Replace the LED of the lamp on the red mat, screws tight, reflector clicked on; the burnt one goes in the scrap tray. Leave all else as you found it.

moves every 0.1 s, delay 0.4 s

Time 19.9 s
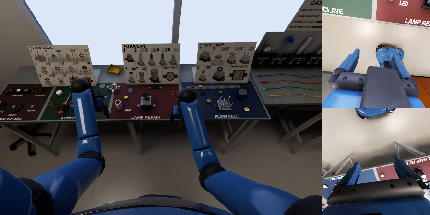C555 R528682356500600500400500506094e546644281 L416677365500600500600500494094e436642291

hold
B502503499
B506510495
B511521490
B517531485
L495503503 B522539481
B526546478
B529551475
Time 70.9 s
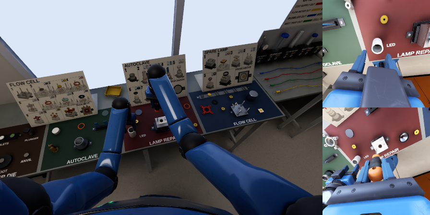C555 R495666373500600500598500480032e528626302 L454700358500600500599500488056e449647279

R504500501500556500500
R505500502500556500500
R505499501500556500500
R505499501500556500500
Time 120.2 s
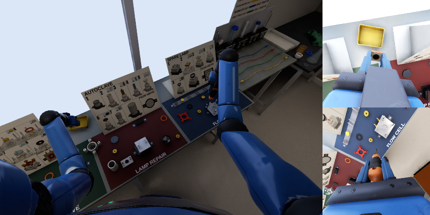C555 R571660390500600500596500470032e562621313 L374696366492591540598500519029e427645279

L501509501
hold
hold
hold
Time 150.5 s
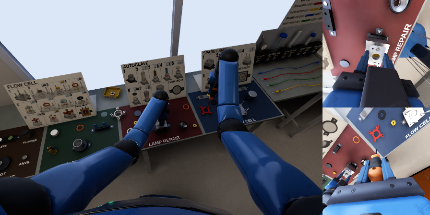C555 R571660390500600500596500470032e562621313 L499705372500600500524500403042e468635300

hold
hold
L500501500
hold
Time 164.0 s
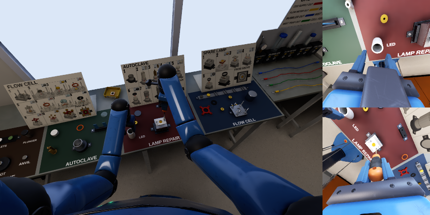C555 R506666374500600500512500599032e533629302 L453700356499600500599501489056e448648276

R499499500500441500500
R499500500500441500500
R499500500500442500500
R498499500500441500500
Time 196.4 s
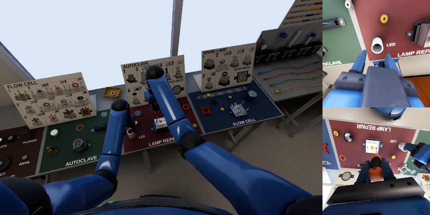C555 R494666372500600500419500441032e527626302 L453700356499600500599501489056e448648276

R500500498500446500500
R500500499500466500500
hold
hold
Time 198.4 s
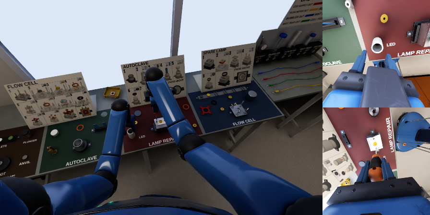C555 R493668372500600500504500400032e527627302 L453700356499600500599501489056e448648277

R502503500500560500500
R502503499501560500500
R502503499501559500500
R502503499500559500500
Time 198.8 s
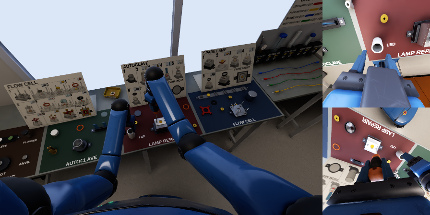C555 R493668372500600500425500434032e527626302 L453700356499600500599501489056e448648277

R502503499500560500500
R501503499500560500500
R501503498500560500500
R500503498501559500500
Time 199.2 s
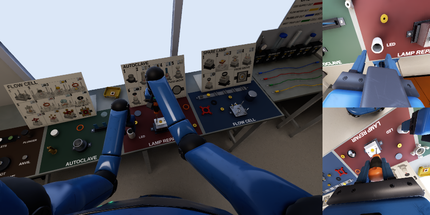C555 R494668372501600500402501518032e527627302 L453700356499600500599501489056e448648277

R500503498501559500500
R500503498500560500500
R499503499500560500500
R499503499500560500500
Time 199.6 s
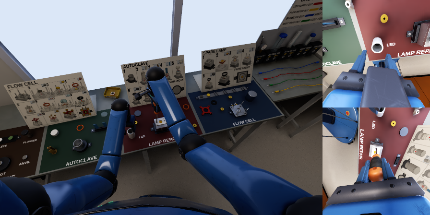C555 R495668372500600500453500588032e528627302 L453700356499600500599501489056e448648277

R499502499500554500500
R499498499501529500500
R500494500501500500500
R501494500500472500500
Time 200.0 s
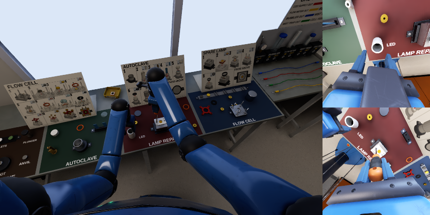C555 R494668371500600500539500592032e528628301 L453700356499600500599501489056e448648277

R501497501500451500500
R501499501500443500500
R501499501500442500500
R501500501499442500500
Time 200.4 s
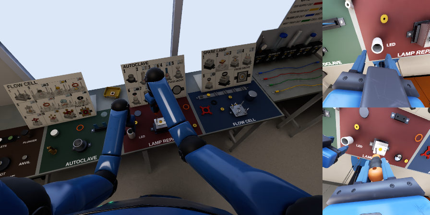C555 R494667370500600500574499567032e528628300 L453700356499600500599501489056e448648276

R500500502499442500500
R499499502500441500500
R499499502500441500500
R499499501500442500500
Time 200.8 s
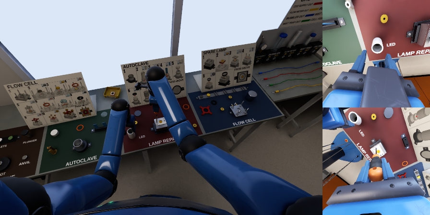C555 R495667371500600501503499600032e528628301 L453700356499600500599501489056e448648276

R499499500500442500500
R498500500500441500500
R498500500500441500500
R498499500500441500500
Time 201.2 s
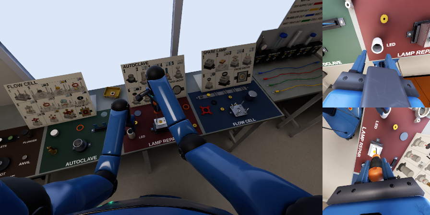C555 R494667372500600500424500565032e528627302 L453700356499600500599501489056e448648276

R498499499500441500500
R498500499500441500500
R499500499500442500500
R499499498500442500500
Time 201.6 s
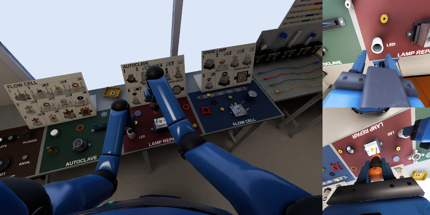C555 R494667372500600500402500481032e527626302 L453700356499600500599501489056e448648276

R499499498500441500500
R500500498500441500500
R500500498500446500500
R500499498500466500500
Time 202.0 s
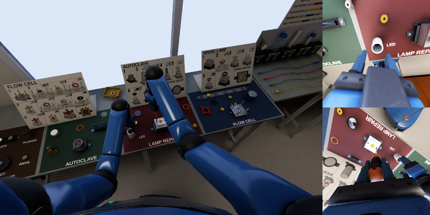C555 R493667372500600500454500411032e527626302 L453700356499600500599501489056e448648276

hold
hold
R500500500500500500500
hold
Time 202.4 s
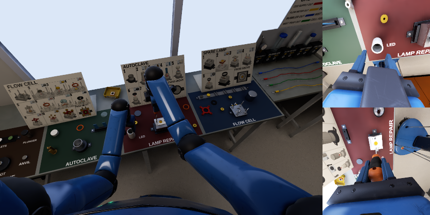C555 R493667371500600500538500407032e527627301 L453700356499600500599501489056e448648276

R500499500500497500500
R501499499500480500500
R501499499500464500500
R501504499500474500500
R501507500500495500500
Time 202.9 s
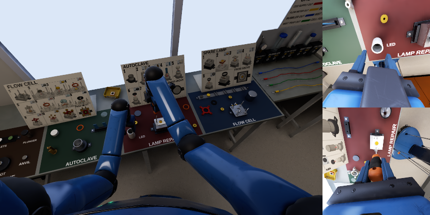C555 R493667371500600500547500412032e527627301 L453700356499600500599501489056e448648276

R500506501500523500500
R499503501500547500500
R500503502500558500500
R500503502500560500500
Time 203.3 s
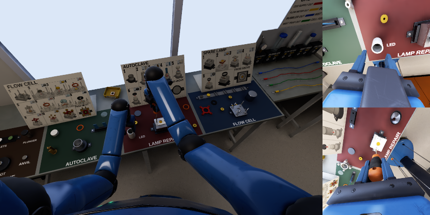C555 R493667371500600500575500434032e527627301 L453700356499600500599501489056e448648276

R500503502500560500500
R501503502500559500500
R501503502500560500500
R502503501501560500500
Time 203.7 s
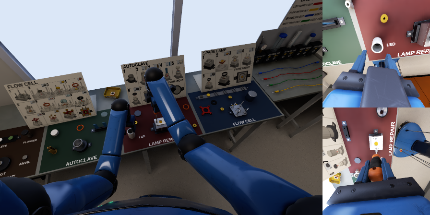C555 R493668372500600500527500404032e527627302 L453700356499600500599501489056e448648277

R502503501501560500500
R502503501500560500500
R502503500500559500500
R502503500501559500500
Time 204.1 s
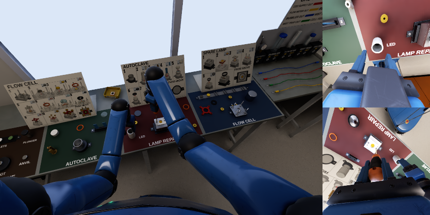C555 R493668373500600499441500419032e527626303 L453700356499600500599501489056e448648277

R502503499501560500500
R502503499500560500500
R501503499500560500500
R501503498500560499500
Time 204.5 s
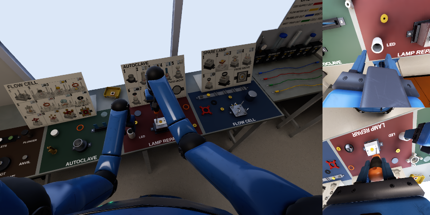C555 R494668373500600500400500495032e527626302 L453700356499600500599501489056e448648277

R500503498501559499500
R500503498501559500500
R500503498500560500500
R499503498500560500500
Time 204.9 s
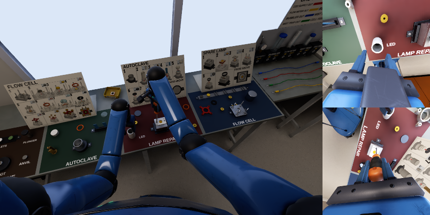C555 R495668372500600499434500575032e528627302 L453700356499600500599501489056e448648277

R499503499500560500500
R498502499500554500500
R499498499500530500500
R500494500500500500500
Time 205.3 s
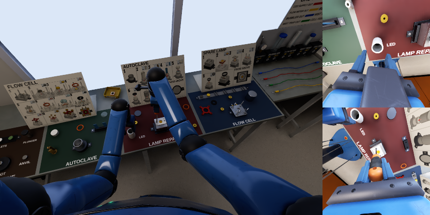C555 R495668371500600500518500598032e528628301 L453700356499600500599501489056e448648277

R501494501500471500500
R501497501500451500500
R501499500500444500500
R501499501501442500500
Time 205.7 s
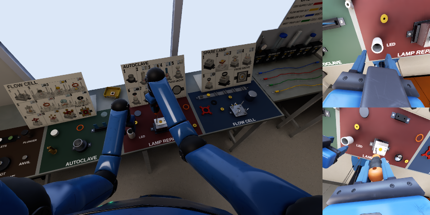C555 R494668371500600500577500564032e528628301 L453700356499600500599501489056e448648276

R500499502500441500500
R500500502500441500500
R500499502500442500500
R499500501500442500500
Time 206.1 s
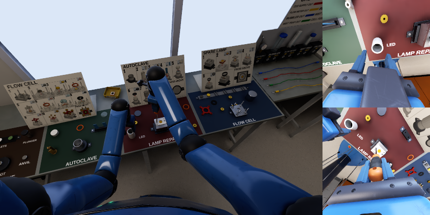C555 R495667371500600500525500597032e528627301 L453700356499600500599501489056e448648276

R498499501500441500500
R498499501500441500500
R498499500500441500500
R498500500500442500500
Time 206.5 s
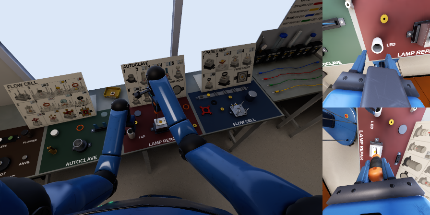C555 R495667372500600500440500580032e528627301 L453700356499600500599501489056e448648276

R498500500500442500500
R498499499500441500500
R499499499500441500500
R499500498500441500500
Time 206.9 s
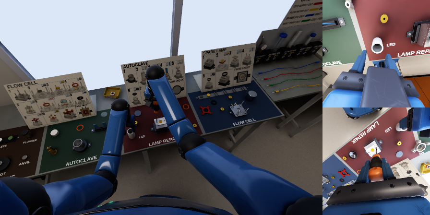C555 R494667372500600500400500503032e527626302 L453700356499600500599501489056e448648276

R499500498500442500500
R499499498500442500500
R500499498500441500500
R500500498500445500500
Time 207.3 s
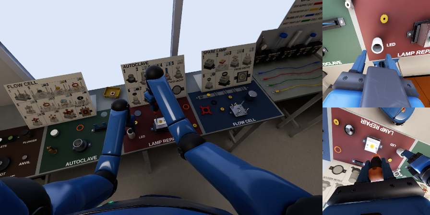C555 R493667372500600500435500424032e527626302 L453700356499600500599501489056e448648276

R500500498500467500500
R500499499500489500500
R500499500500498500500
hold
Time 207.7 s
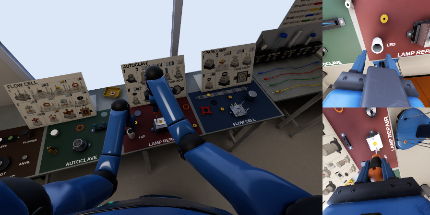C555 R493667372500600500519500402032e527627302 L453700356499600500599501489056e448648276

R500499500500497500500
R501499499500480500500
R501500498500465500500
R501504498500474500500
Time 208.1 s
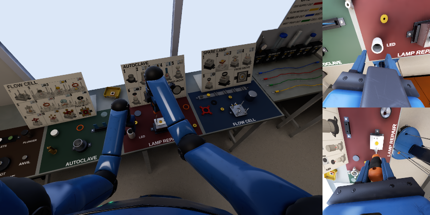C555 R493667371500600500548500412032e527627301 L453700356499600500599501489056e448648276

R500508499500495500500
R500506501500524500500
R500504501501547500500
R500503502500557500500
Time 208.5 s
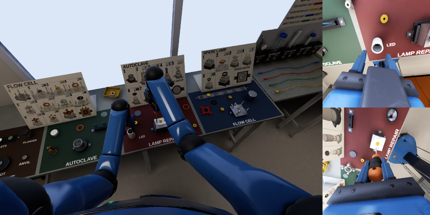C555 R493667371500600500570500429032e527627301 L453700356499600500599501489056e448648276

R500503503500559500500
R500503503500560500500
R501503502500560500500
R502503502501560500500
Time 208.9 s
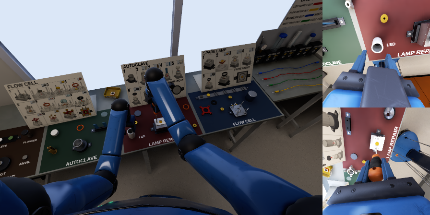C555 R493668371500600500548500412032e527627302 L453700356499600500599501489056e448648277

R502503501501560500500
R502503501501560500500
R502503501500559500500
R502503501500560500500
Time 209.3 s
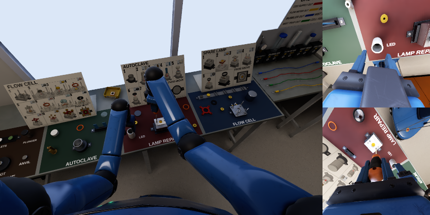C555 R493668372500600500461500408032e527626302 L453700356499600500599501489056e448648276

R502503500500560500500
R502503499501560500500
R502503498501560500500
R501503498500560500500
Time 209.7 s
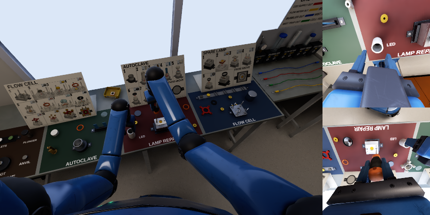C555 R494668373500600500404500473032e527626302 L453700356499600500599501489056e448648277

R501503499500559500500
R500503498500559500500
R500503498500560500500
R499503498500560500500
